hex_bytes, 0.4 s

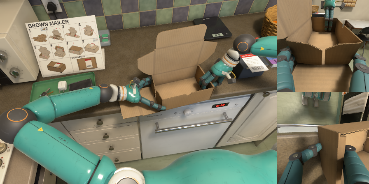R 268 645 517, -39 92 -10, -89 -40 -22, 4, tips 0 -10 143, 12 10 145, -12 11 144. L 49 631 486, 91 35 24, 25 1 -97, 126, tips 0 82 142, 12 -80 144, -12 -78 145. Base. Camera 1617, -4 79 62, 100 5 0

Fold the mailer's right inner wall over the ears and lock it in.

8007D285B7958027FFFFF8008008008007F37F78007F77F37F68067F28008008000008008107F78008008008007F47FD800800800
